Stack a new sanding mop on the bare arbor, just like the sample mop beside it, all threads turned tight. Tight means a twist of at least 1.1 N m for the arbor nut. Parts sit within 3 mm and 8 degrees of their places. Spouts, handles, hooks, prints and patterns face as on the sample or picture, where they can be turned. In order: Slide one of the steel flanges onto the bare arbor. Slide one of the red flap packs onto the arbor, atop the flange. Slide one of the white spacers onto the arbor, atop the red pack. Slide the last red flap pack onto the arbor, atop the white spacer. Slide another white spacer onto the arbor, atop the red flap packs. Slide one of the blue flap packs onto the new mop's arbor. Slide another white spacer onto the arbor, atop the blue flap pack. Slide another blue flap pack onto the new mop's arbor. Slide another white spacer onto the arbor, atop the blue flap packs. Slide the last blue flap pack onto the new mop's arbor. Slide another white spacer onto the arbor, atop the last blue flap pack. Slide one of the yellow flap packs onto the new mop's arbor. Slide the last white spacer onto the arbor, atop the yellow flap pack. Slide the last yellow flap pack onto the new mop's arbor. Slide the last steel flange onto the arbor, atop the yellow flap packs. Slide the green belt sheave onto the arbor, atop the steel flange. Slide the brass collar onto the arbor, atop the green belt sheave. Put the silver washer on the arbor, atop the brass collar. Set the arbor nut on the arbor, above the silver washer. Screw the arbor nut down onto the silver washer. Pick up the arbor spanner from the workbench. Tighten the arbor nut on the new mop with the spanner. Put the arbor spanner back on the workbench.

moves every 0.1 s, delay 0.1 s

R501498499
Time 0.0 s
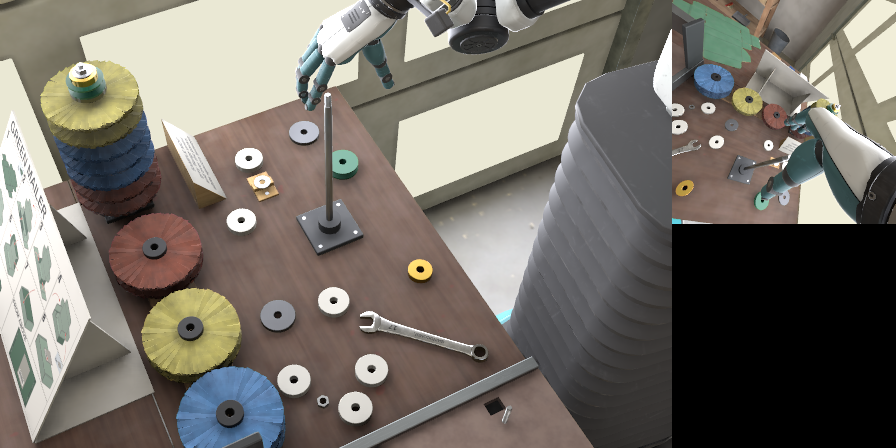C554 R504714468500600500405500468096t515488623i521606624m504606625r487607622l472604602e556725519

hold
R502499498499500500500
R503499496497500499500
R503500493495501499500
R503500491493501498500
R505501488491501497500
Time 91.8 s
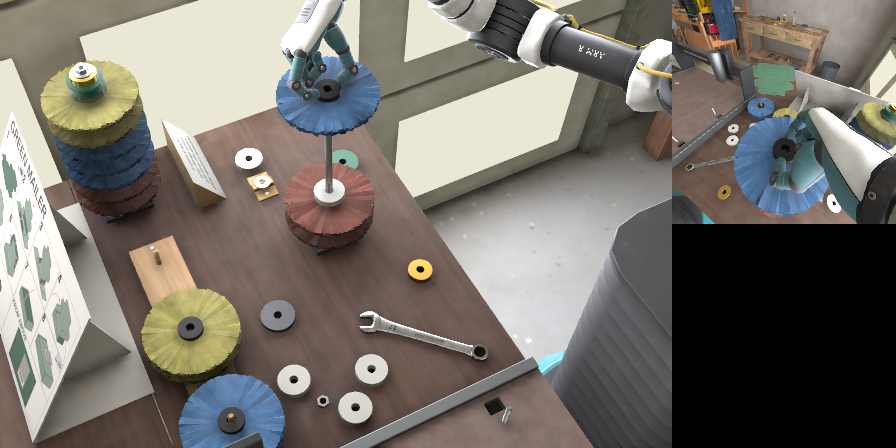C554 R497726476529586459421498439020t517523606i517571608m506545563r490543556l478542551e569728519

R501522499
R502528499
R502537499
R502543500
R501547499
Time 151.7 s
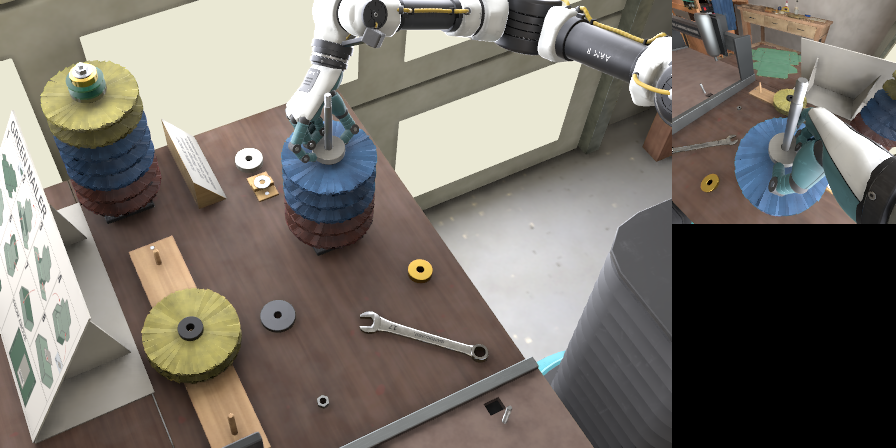C554 R497758476529587460421498438032t516515608i516580609m506545563r490542556l478542551e579732526

Rt499496504i499502504m500499505l500499503
R502498499t500499501i500500501m500499510r500499507l501498506
Rt499500500i500499499m500500509l500499503
Rt499501500m500501509r500500504l500500503
Rm500501508r500500502l500500502
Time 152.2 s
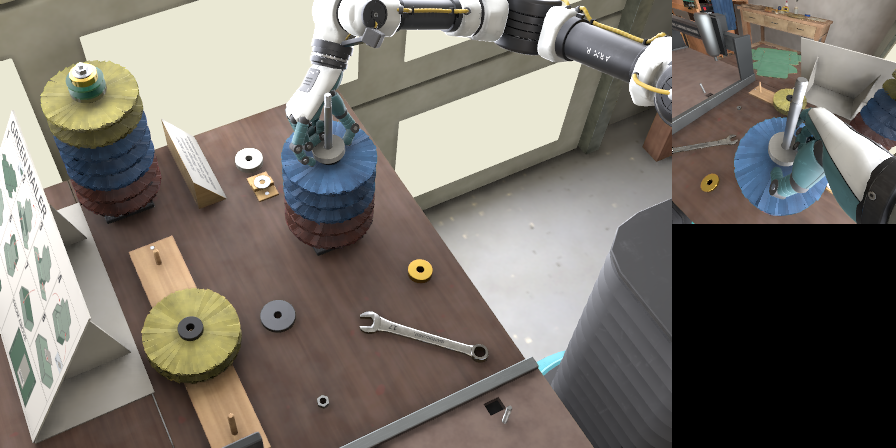C554 R497758477529587460421498438037t515511613i515583614m506543573r490540563l478539557e579732526

Rt501500500m500502507r500500502
hold
Rl501500501
Rm499501503
R500500499
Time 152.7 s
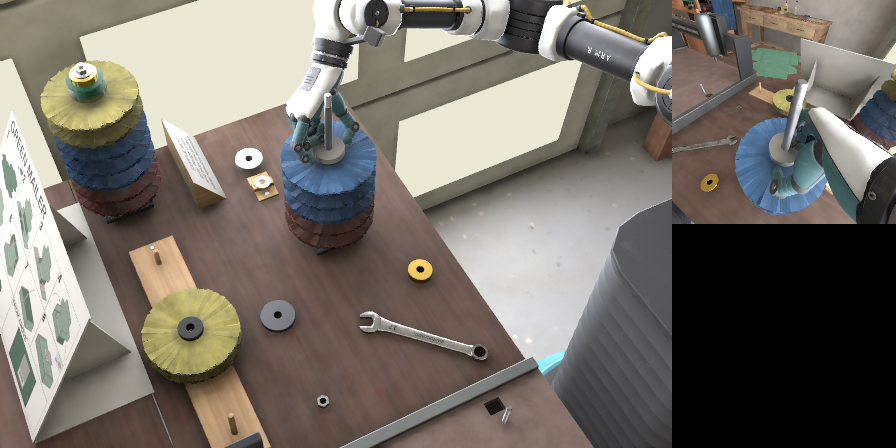C554 R497757477529587460421498438037t515511613i515583614m507544577r490540565l478539558e579732526

R495495505m499501502l500500501
R489487513t500503496i501495494m500500499
R484480516500502499500t501505494m500500496
R481477515501505498500i501496495
R477478506502509497500t500502500i500499500
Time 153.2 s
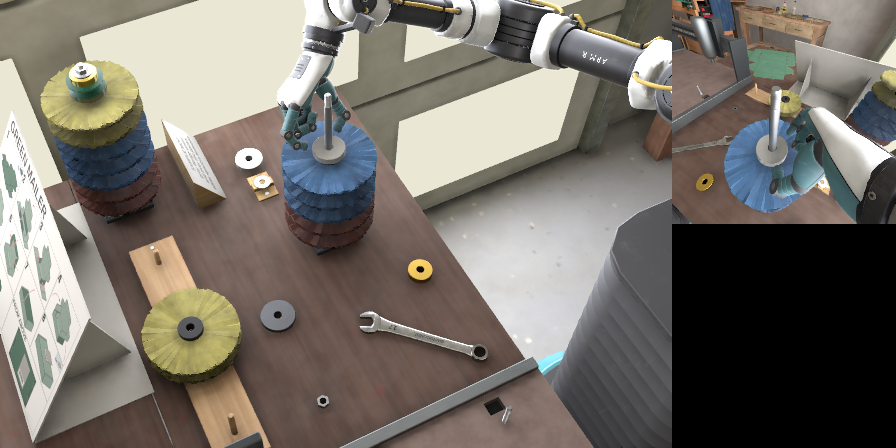C554 R493753481529587460421498439032t516514610i516578609m506544577r490540566l479539560e574735522

R472479494503512497500t500501499i500499499
R470483479503514497500
R471486467503515497500i500500499
R474491457504516497500
R478494451504516497500
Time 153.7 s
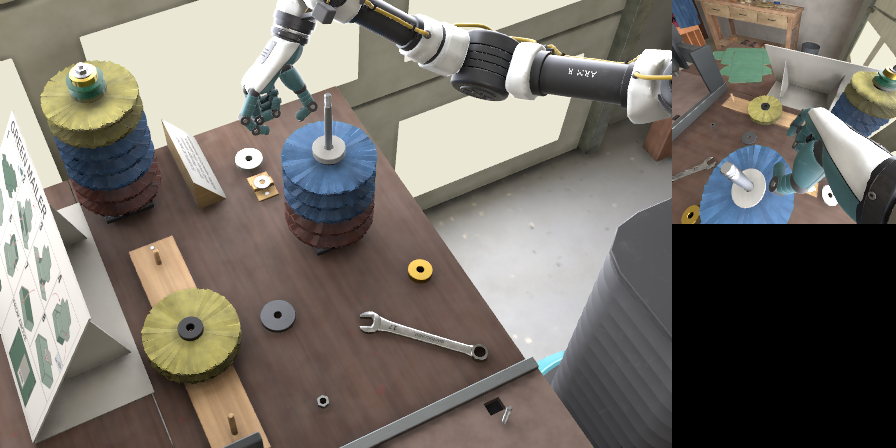C554 R476744474525587457409506460029t516517607i516577607m506544575r490540566l479539560e557738497

R480500447503516497500
R482505448503515497500
R483513449502515497500
R484519451500515497500
R485525453500515497500
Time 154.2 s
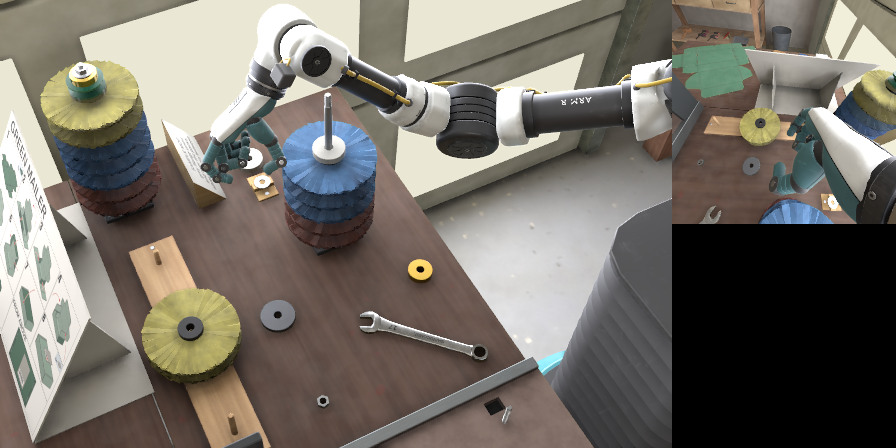C554 R465748448519587455402514487029t516517607i516577607m506544575r490540566l479539560e551743471

R485528455500514498500
R486531455499514498500
R487532457499514498500
R488532458499514498500
R488531459500514498500
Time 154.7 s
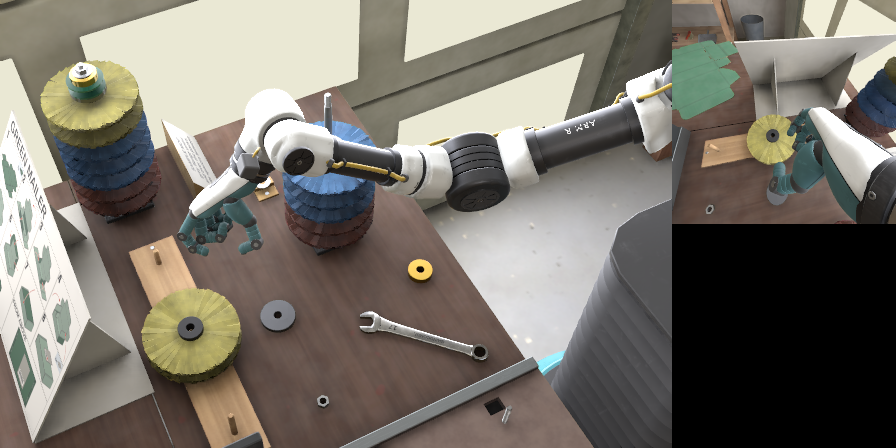C554 R457764424511586450402519511029t516517607i516577607m506544575r490540566l479539560e552745451

R491527465500512498500
R494521473500510499500
R498511485
R500503494
hold
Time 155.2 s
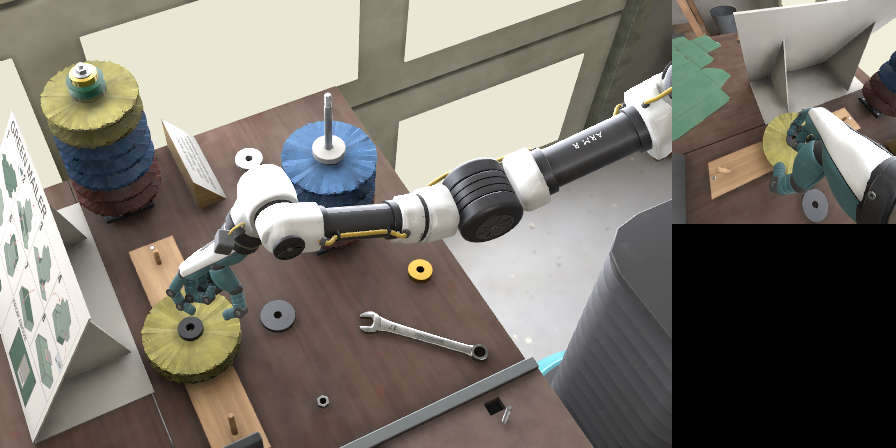C554 R453776410505585448406522527029t516517607i516577607m506544575r490540566l479539560e553743441

hold
hold
B500498501
B498491505
B495481511
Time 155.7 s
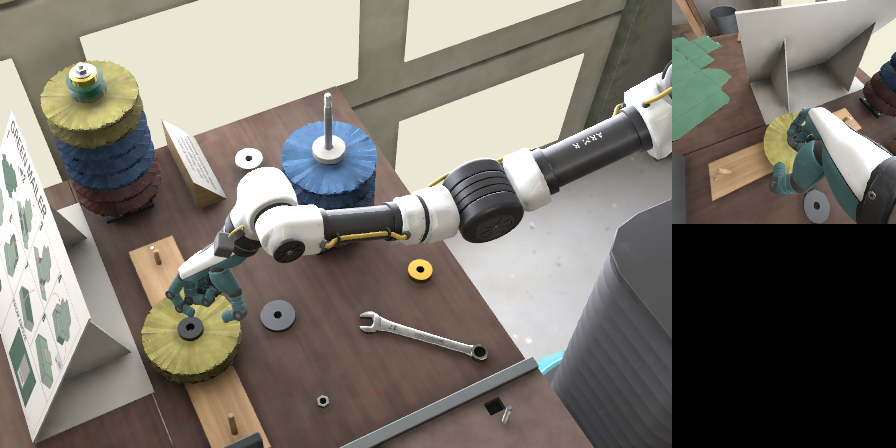C554 R452776410505585448406522526029t516517607i516577607m506544575r490540566l479539560e553743442

B493470516
B491462520
B490457523
B490455525
B491456524
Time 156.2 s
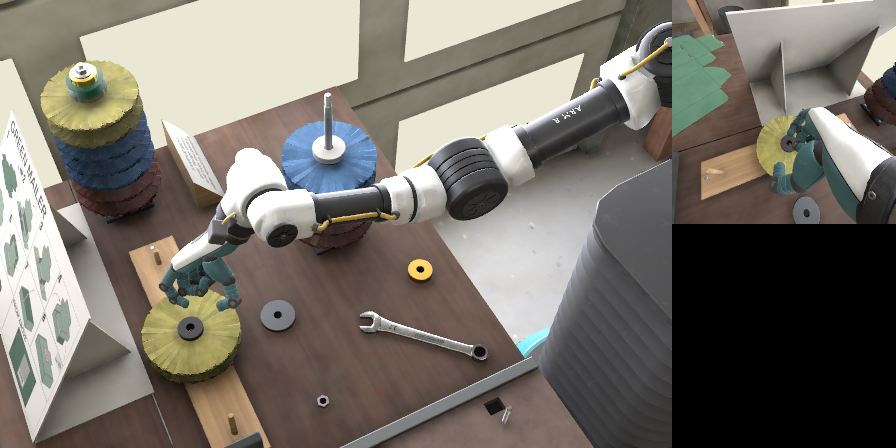C554 R449776416509585448404522519029t516517607i516577607m506544575r490540566l479539560e547743454

B492461522
B493468518
B494476514
R503497499 B497487508
hold
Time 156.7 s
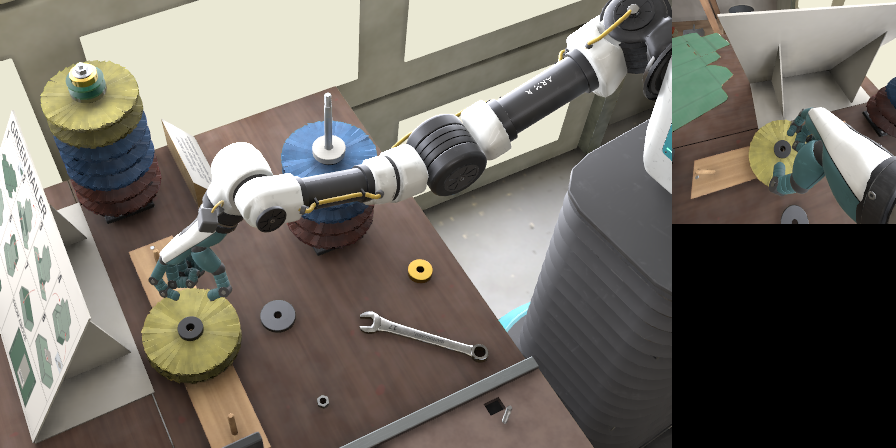C554 R446776419512585449403522513029t516517607i516577607m506544575r490540566l479539560e542743463

hold
hold
hold
hold
hold
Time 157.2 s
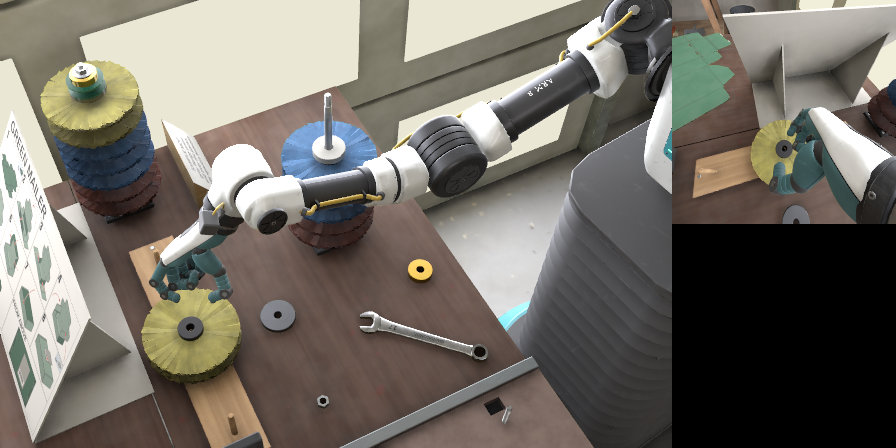C554 R447776418512585449403522513029t516517607i516577607m506544575r490540566l479539560e542743463

hold
hold
hold
hold
R499506496501503504500
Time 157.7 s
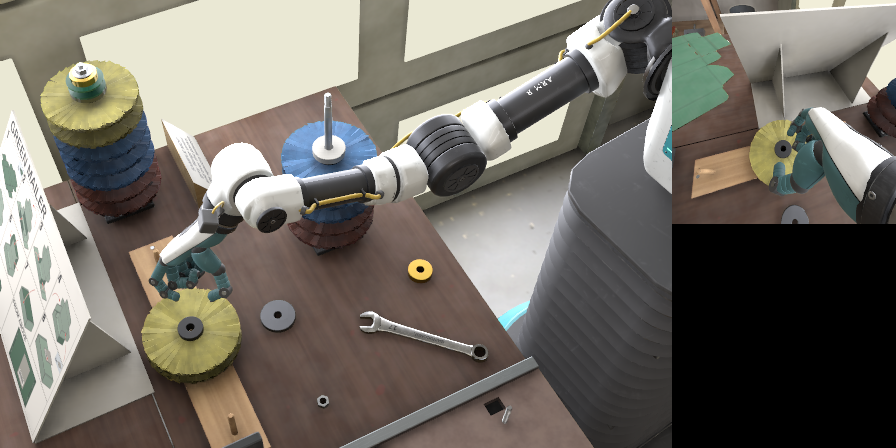C554 R447776418512585449403522513029t516517607i516577607m506544575r490540566l479539560e542743463

R496515492501506508500
R496526493502507512500
R494530498502506515500
R496530502501503513500
R497523503500500509500
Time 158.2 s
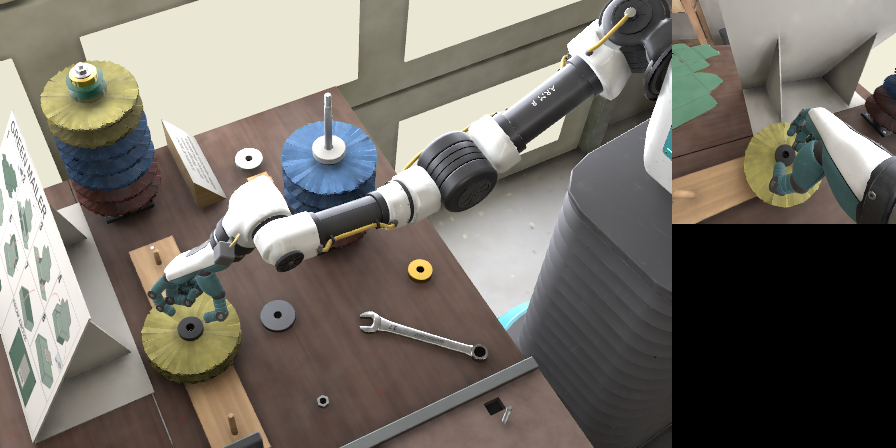C554 R443789416491587451402502522029t516517607i516577607m506544575r490540566l479539560e548752461

R499512503500499505500
hold
hold
hold
hold
R502503499
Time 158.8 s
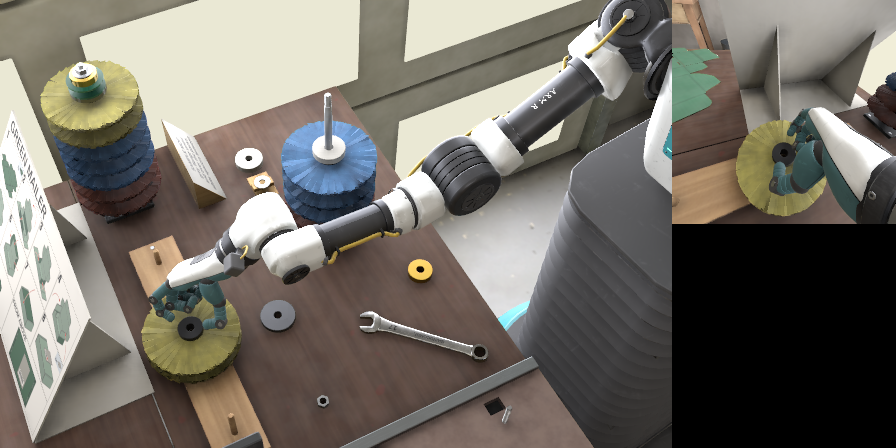C554 R442792417488586451402498521029t516517607i516577607m506544575r490540566l479539560e548754462

R502508499
R502510500
R501508500
R501504500
R502500500
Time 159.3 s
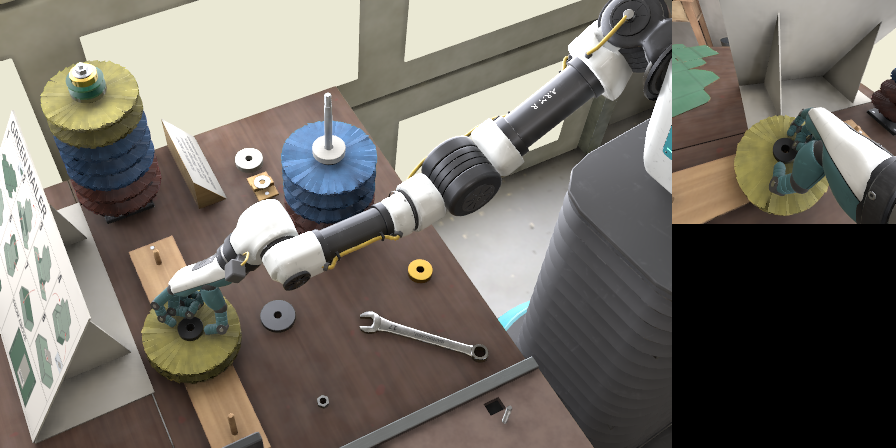C554 R442797417488586451402498521029t516517607i516577607m506544575r490540566l479539560e548753462

hold
Rt500505500i500495500
hold
Ri501495500
Rt500503500i500501500
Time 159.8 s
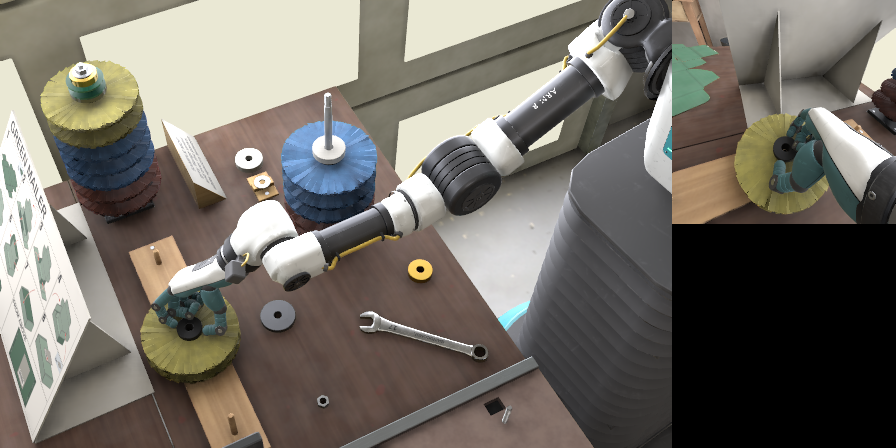C554 R442797417488586451402498521024t517520606i516574607m506544575r490540566l479539560e548754462

hold
hold
Rt500502500
hold
Rt500503500
Rt499500500i500498500
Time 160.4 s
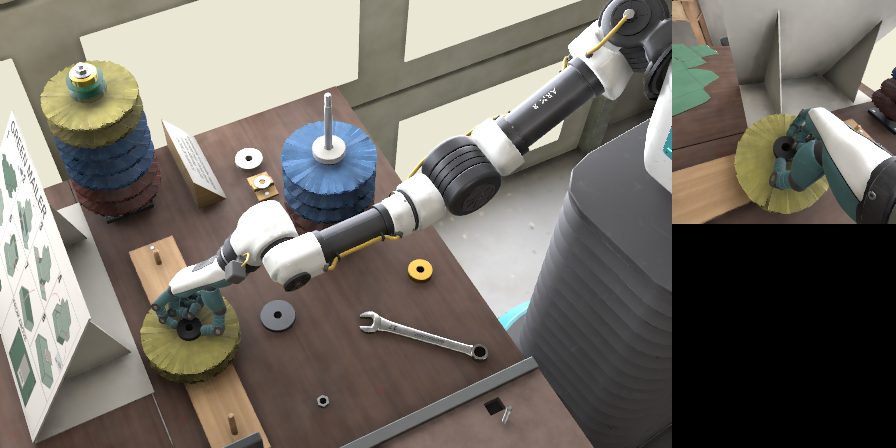C554 R442797417488586451402498521022t518523606i516575607m506544575r490540566l479539560e548754462

Rt499506498i501492498m501499497r500500498l500500498
Rt500511497i502487496r500500497
Rt500513496i502487495m500500497l501500497
Rt500514496i502487495m500500497r500500497
Rm500500497r500500497l501501498
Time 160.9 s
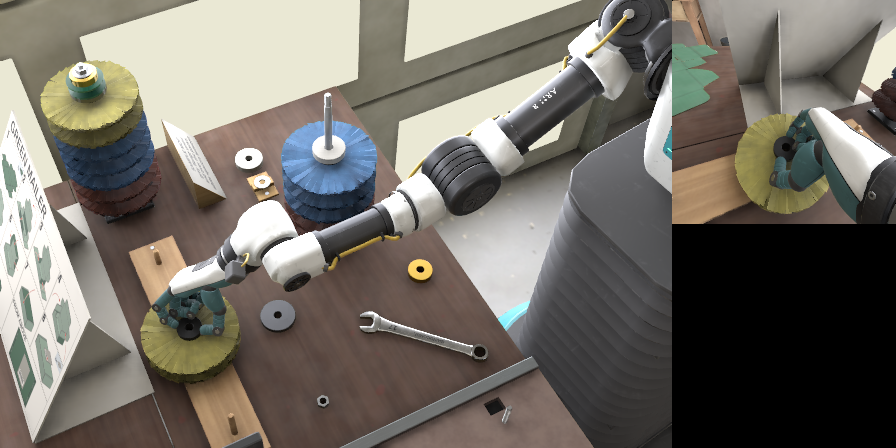C554 R442797417488586451402498521020t518524606i517573607m506544571r490540563l479539557e548754462

Rm500500497l500500498
Rm500500497r500500497l500500498
hold
R501497500m500500497r500501497l500501498
R501491500
R501482500t500512495i502488496m500500497l500501498
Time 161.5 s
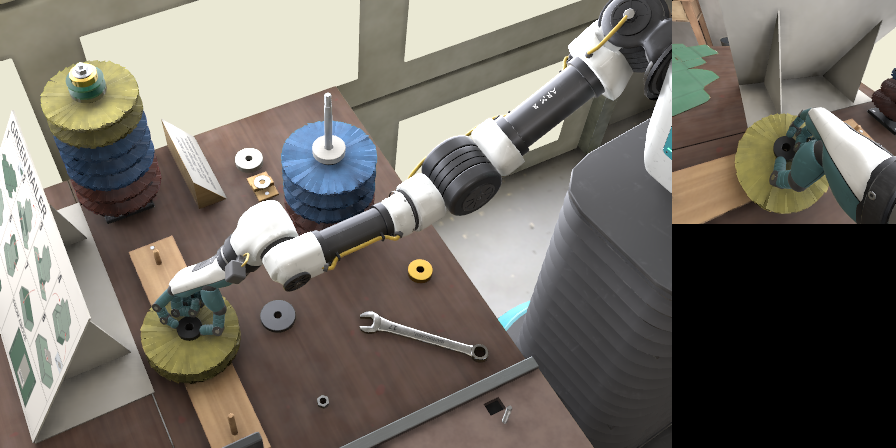C554 R442797417488587451402498521020t517524607i517573607m506544566r490541558l479540554e548754462

R502471500t500507497i501493498m500500497r499501498l500501498
R506462500500499500500t500505498i501495499m500501498
R510454500501498500500
R515449501501496500500t500507497i501493498r500502499
R519447502500494500500t501508497i501492497
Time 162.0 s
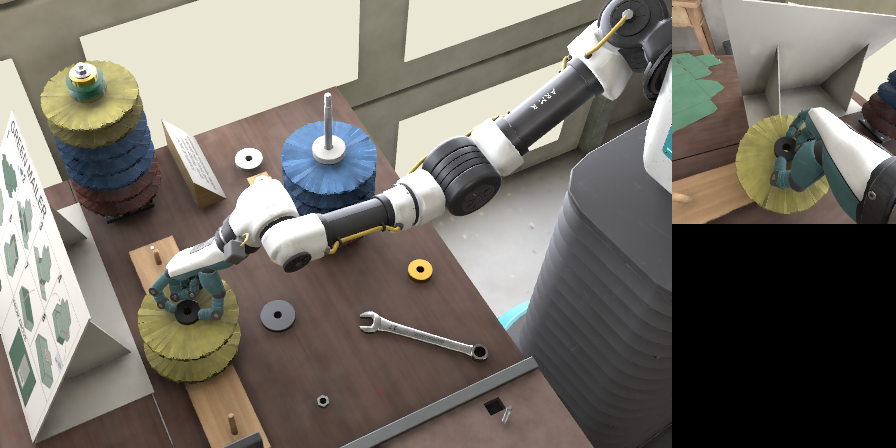C554 R443782417488587452402498520020t517524606i517573607m506544563r490542556l478542551e549755462

R522448505500492500500t501509497i501490497
R523448508500491500500t501511496i502489496
R524448512500490499500t501512496i502488496
R525450515500489499500t500513495i502487495
R526452518500487500500t501514495i502486495
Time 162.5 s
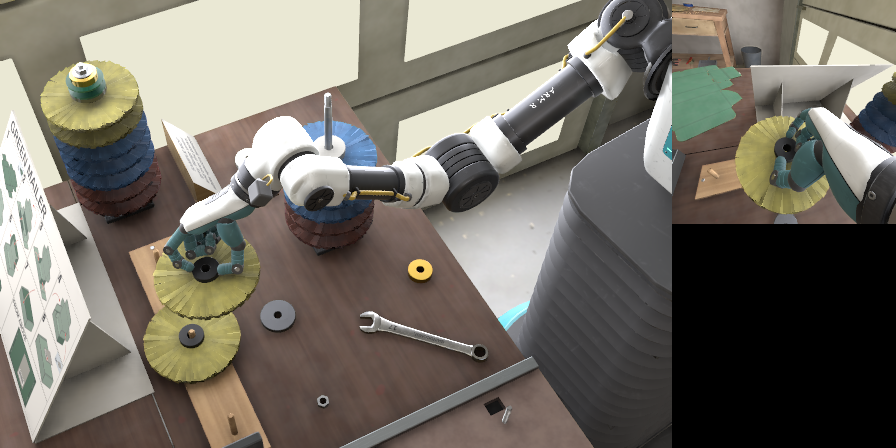C554 R455754421496587450400498505019t518524606i517573607m506545563r490543556l478542551e547755467

R526453523500485500500
R526457527500484500500
R525460531500484499500
R524464532500484499500
R523467532500484500500
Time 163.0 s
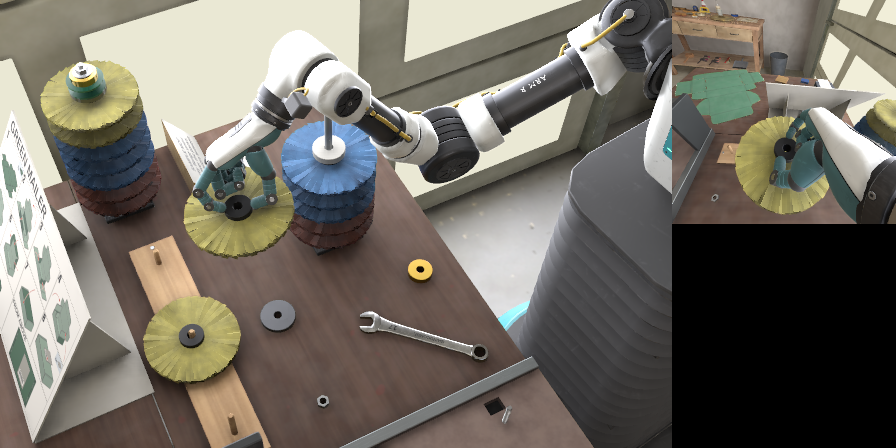C554 R469733434509587451402498479019t518524607i517573608m506545563r490543556l478542551e539750483

R523471530500484500500
R522473530500484499500
R522475531500484499500
R521477531499485499500
R521479532499485500500
